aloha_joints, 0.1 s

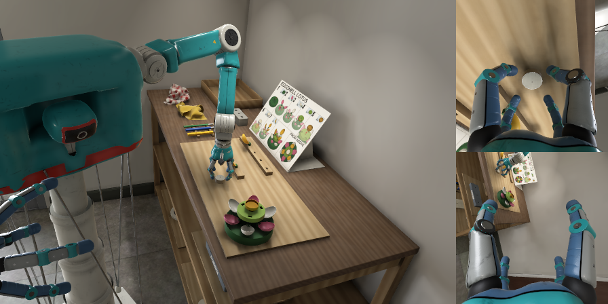R joints 79 70 -82 87 -3 60 154, 490 -176 429, -7 97 -24, 92 15 37, 126, tips 0 -73 123, 72 0 123, 0 72 123, -72 0 123. L joints -5 102 -59 124 -126 33 -47, 144 509 53, 0 0 -100, -5 -100 0, 64, tips 0 39 124, 39 0 123, 0 -38 123, -39 0 124. Torso joints 600. Base. Camera 863 -262 769, -58 64 -51, 71 70 8
[-0.085, 1.785, -1.023, 2.164, -2.191, 0.570, -0.819, 0.51, 0.000, 0.039, 0.124, 0.039, 0.000, 0.123, 0.000, -0.038, 0.123, -0.039, 0.000, 0.124, 1.382, 1.227, -1.425, 1.522, -0.044, 1.050, 2.686, 1.00, 0.000, -0.073, 0.123, 0.072, 0.000, 0.123, 0.000, 0.072, 0.123, -0.072, 0.000, 0.123, 0.600, 0.000, 0.000, 0.000]

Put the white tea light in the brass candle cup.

[-0.093, 1.744, -1.029, 2.132, -2.217, 0.572, -0.817, 0.42, 0.000, 0.032, 0.124, 0.034, 0.000, 0.123, 0.000, -0.034, 0.123, -0.033, 0.000, 0.124, 1.382, 1.227, -1.425, 1.522, -0.045, 1.050, 2.687, 1.00, 0.000, -0.073, 0.123, 0.072, 0.000, 0.123, 0.000, 0.072, 0.123, -0.072, 0.000, 0.123, 0.600, 0.000, 0.000, 0.000]
